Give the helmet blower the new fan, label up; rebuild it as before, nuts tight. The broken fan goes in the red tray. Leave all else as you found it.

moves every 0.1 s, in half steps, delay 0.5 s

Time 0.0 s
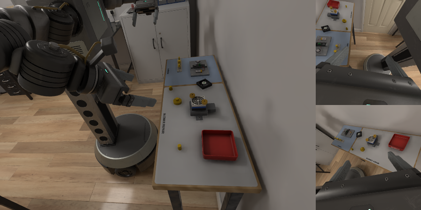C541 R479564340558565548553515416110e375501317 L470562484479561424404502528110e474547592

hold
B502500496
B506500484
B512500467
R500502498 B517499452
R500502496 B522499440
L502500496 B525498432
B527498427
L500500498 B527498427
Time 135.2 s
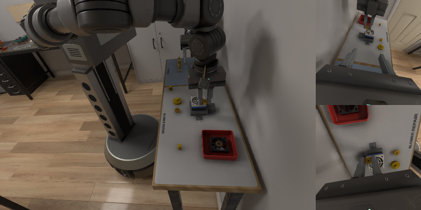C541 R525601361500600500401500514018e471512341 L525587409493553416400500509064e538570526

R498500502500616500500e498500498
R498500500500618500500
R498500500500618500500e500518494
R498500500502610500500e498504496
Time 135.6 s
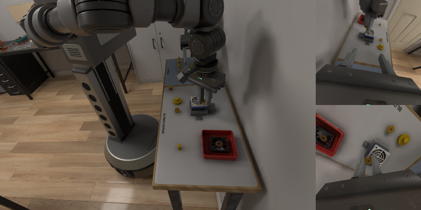C541 R525602361500600500445500583018e471512341 L525587409493553416400500509064e538570526

R498500500502570500500
R498500500500528500500
hold
hold
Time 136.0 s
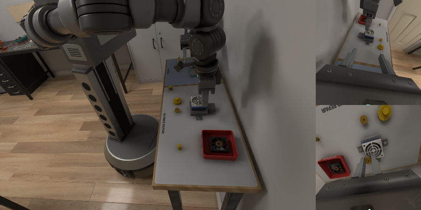C541 R525602361500600500524501597018e471513340 L525587409493553416400500509064e538570526

R498500500500498500510
R498500500500498500508
hold
hold
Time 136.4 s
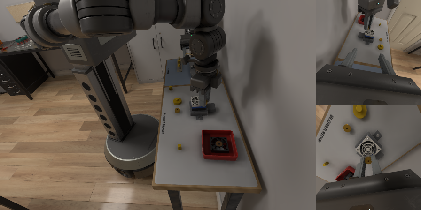C541 R525602361500600500562500578018e471513340 L525587409493553416400500509064e538570526

R500500500500492498500
R500500500500454498500e498484502
R500498500500412500500
R500498502500390500500
R500498502500384500500
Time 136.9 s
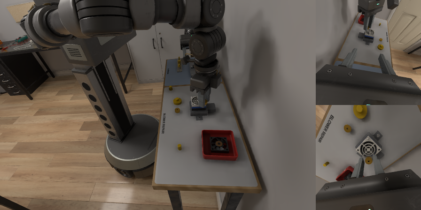C541 R525602361499600500562500579026e471513340 L525587409493553416400500509064e538570526

R500500500500382500500e503472514
R500500498500384500500
R500500500500384500500
R500500500500384500500e500490506
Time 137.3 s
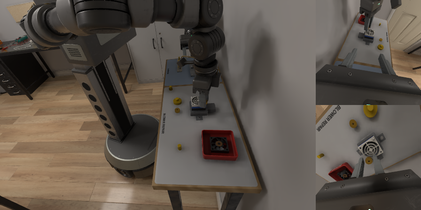C541 R525602361500600500535500594026e471511341 L525587409493553416400500509064e538569526

R500498500500384500500e500498502
R500500498500386500500
R500500500500384500500e500500500
R500500502500384500500e500504498
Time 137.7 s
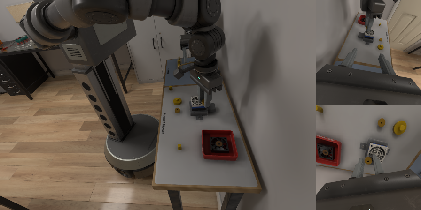C541 R525602361500600500454500589026e471506343 L525587409493553416400500509064e538569526

R500498500500386498500e500502498
R500500498500386498500e500502498
R498500500500384500500
R498500500500392500500e502504500
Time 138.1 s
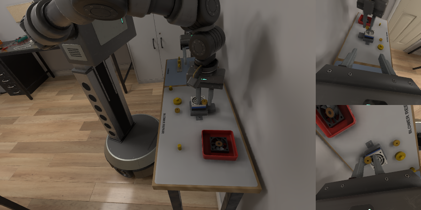C541 R525602361500600500404500527026e471504344 L525587409493553416400500509064e538570526

R500498500500428500500
hold
hold
R500500500500500500474
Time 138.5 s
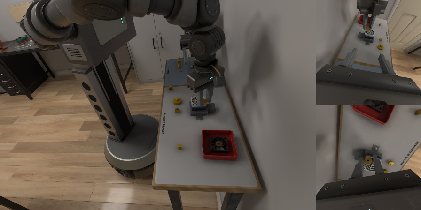C541 R525601361500600500415500447026e471505344 L525587409493553416400500509064e538570526

hold
hold
hold
hold
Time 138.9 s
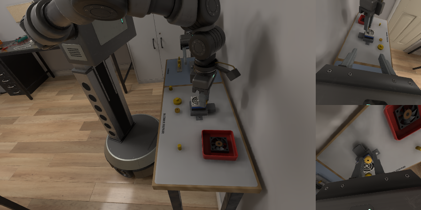C541 R525601361500600500453500412026e471505344 L525587409493553416400500509064e538570526

hold
R498500500498548500500
R498500500498594500500
R498500500500616500500
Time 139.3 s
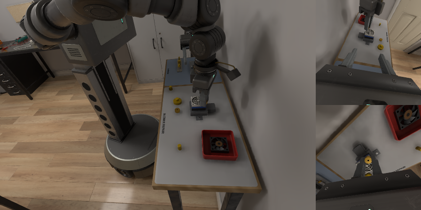C541 R525601361500600500453500412018e471505344 L525587409493553416400500509064e538570526

R498500500500616500500
R498500498500616500500
R498500498500618500500e500516494
R498500498500616500500e500506498
R498500498500616500500e500500500
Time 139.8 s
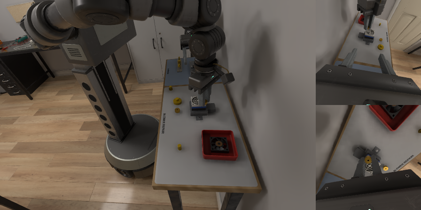C541 R525601361500600500421500439018e471507343 L525587409493553416400500509064e538570526

R496500498500618500500e498498498
R496500500500618500500e500494502
R496500500500620500500
R496500500500618500500e500500500
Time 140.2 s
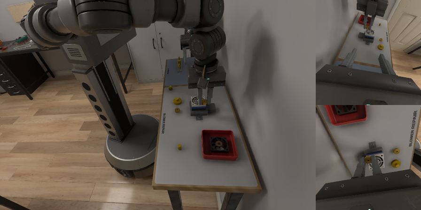C541 R525601361500600500402500517018e471512341 L525587409493553416400500509064e538570526

R496500500502618500500
R498500502502612500500e502506500
R500500502500576500500
R502500500
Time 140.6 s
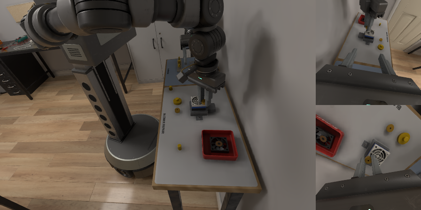C541 R525601361500600500446501584018e471511341 L525587409493553416400500509064e538570526

R500500500500508500500
hold
R500500500500502500515
hold
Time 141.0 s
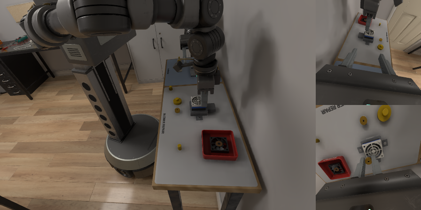C541 R525602361500600500521500598019e471513340 L525587409493553416400500509064e538570526

hold
R500500500
R500498500
R500482500500498500500
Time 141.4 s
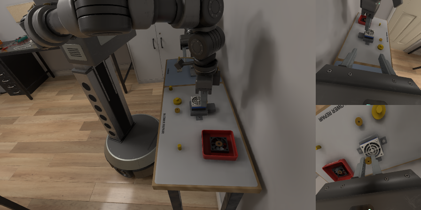C541 R525602361500600500527500596019e471513340 L525587409493553416400500509064e538570526

R498466500500490500500
R488466503500458500500e490466498
R480480505500422500500e486466495
R474492505500402500500e486468495
R474498507500398500500e488476495
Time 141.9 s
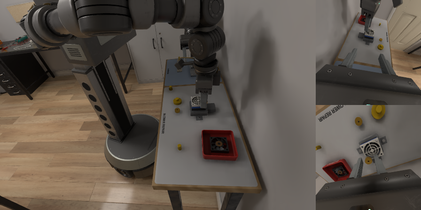C541 R525601361500600500528500596034e471513340 L525587409493553416400500509064e538569526

R474500507500396500500e488478495
R474500505500396500500e488476497
R474498505500396502500e488474499
R474498507500398502500e488476499
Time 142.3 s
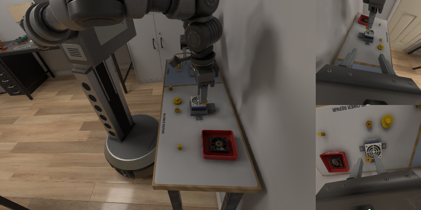C541 R522596361500600500490500599034e469507340 L525587409493553416400500509064e538570526

R474500507500396500500e488476499
R474500505500396500500
R474500505500396500500
R474500505500396500500e487496489
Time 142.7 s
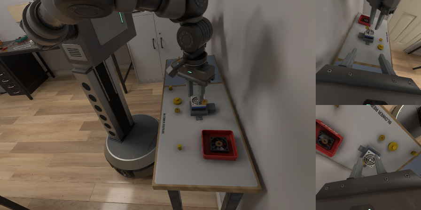C541 R517596363500600500425501566034e466502338 L525587409493553416400500509064e538570526

R474500505500396500500
R474500505500394500500
R474498507500394500500e490496490
R474500507500398500500e489502488
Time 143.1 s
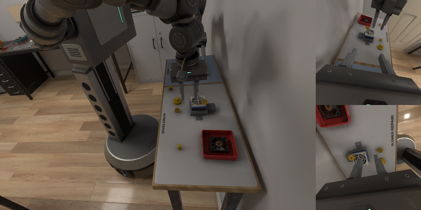C541 R512596364500600500400500498034e464497338 L525587409493553416400500509064e538570526

R478502505500408500500
R482502505500420500500
R486506505500426500500
R488510503500426500500e500512492
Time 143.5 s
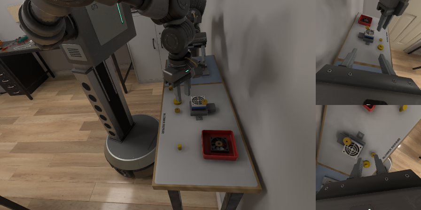C541 R507596365500600500428500430034e461495336 L525587409493553416400500509064e538570526

R492516500500428500500e504520492
R496522500500428500500
R498528500500430500500
R500526502500436500500
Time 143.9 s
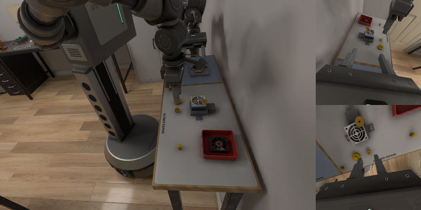C541 R502596366500600500485500401034e459494335 L525587409493553416400500509064e538570526

R500516500500458500500
hold
hold
hold
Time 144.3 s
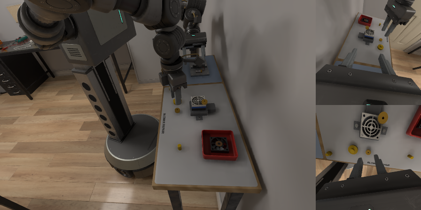C541 R501600366500600500536500407034e460497334 L525587409493553416400500509064e538569526

hold
R500516502e506520498
R500532502e508542490
R500540500
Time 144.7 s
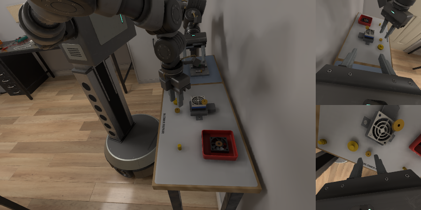C541 R501603366500600500558500418034e461499334 L525587409493553416400500509064e538569526

R500540498
R500536500
R498528502
R500514500
R500506500
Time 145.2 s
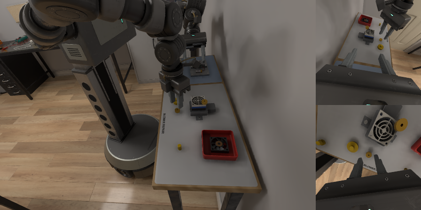C541 R501606367500600500558500418034e462503333 L525587409493553416400500509064e538570526

hold
R498500500500500500466
hold
hold
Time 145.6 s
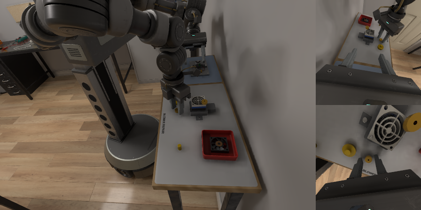C541 R501613367500600500557500418034e463509332 L525587409493553416400500509064e538570526

hold
hold
hold
R500478500500480500500
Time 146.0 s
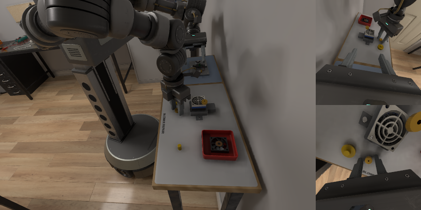C541 R501614367500600500557500418034e463509332 L525587409493553416400500509064e538570526

R500454500500458500500
R500430500500438500500
R502424502500426500500
R514434505500412500500e493440524
R527454511498404500500e507458530
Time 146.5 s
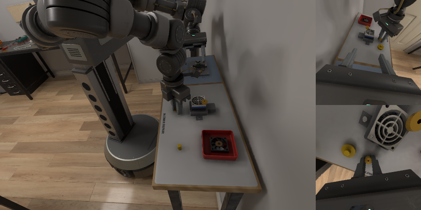C541 R501614367500600500557500418019e463509332 L525587409493553416400500509064e538570526

R539476514498400500500e519488527
R545492514500400500500e527502529
R545500514500406502500e530502535
R541500512500418500500e526496535
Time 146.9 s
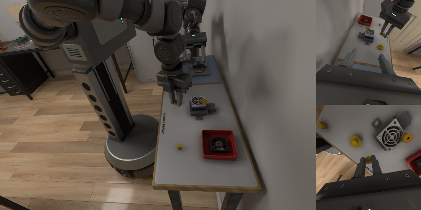C541 R501602367500600500585500447019e460499333 L525587409493553416400500509064e538570526

R529502511500436500500
R520506507500454498500
R514516505500470498500
R510522502500480500500
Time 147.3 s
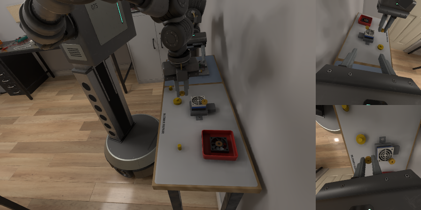C541 R508596369500600500599500514019e463495339 L525587409493553416400500509064e538570526

R504516502500490500500
R500506502500496500500
hold
hold
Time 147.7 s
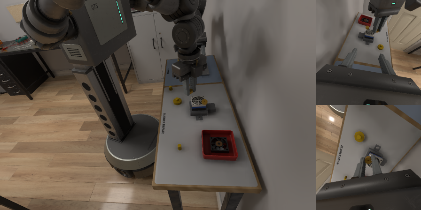C541 R515596371500600500581500558019e468494345 L525587409493553416400500509064e538570526

hold
hold
R502500498
R504502498
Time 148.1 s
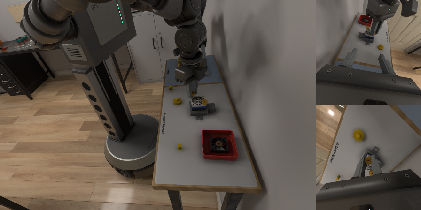C541 R516599372500600500575500566019e469496346 L525587409493553416400500509064e538570526

R502506498
R500508500
R500508500
R500506500500508500500
R500504500500546500500
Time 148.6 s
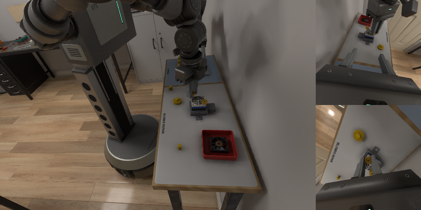C541 R516599372500600500575500566019e469496346 L525587409493553416400500509064e538570526

R500502498500588500500
R500502498500612500500
R500502498500618500500
R500502500500618500500
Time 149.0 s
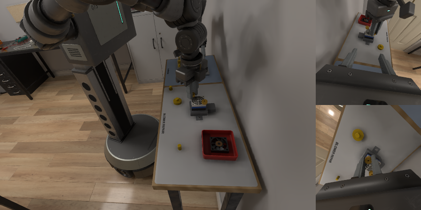C541 R516601371500600500575500566019e470497346 L525587409493553416400500509064e538570526

R500502500500618500500e499522488
R500502500500616500500
R500502500500618500500
R500502500500618500500
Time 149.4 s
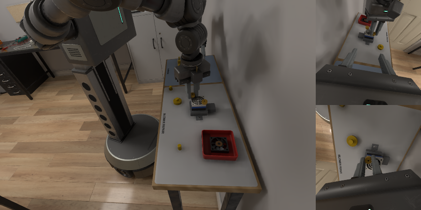C541 R516601371500600500598500520019e470501344 L525587409493553416400500509064e538570526

R500502500500618500500
R500502500500618500500e500520492
R500502500500618500500e500502500
R500502500500618500500
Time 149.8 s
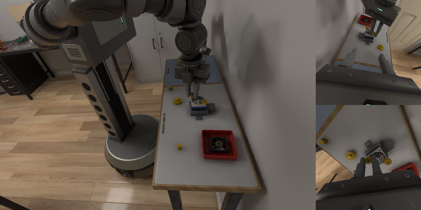C541 R516601371500600500581500441019e470505341 L525587409493553416400500509064e538569526

R500502500500618500500e500504498
R500502500500616500500e500498500
R500502500500618500500
R500502500500618500500e500496502
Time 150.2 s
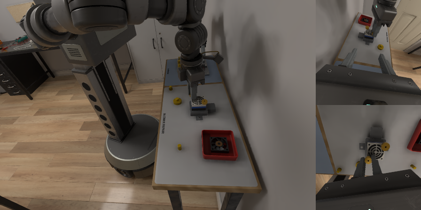C541 R516601372500600500510500400019e469510339 L525587409493553416400500509064e538569526

R500502500500616500500
R500502500500618500500e500496502
R500502500500618500500e500500500
R500502500500616500500e500500500
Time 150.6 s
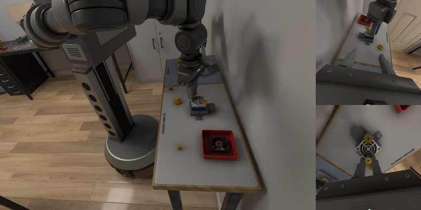C541 R516601372500600500433500426019e470510339 L525587409493553416400500509064e538569526

R500502500500618500500e500498500
R500502500500616500500
R500502500500616500500e500502500
R500502500500618500500e500496502
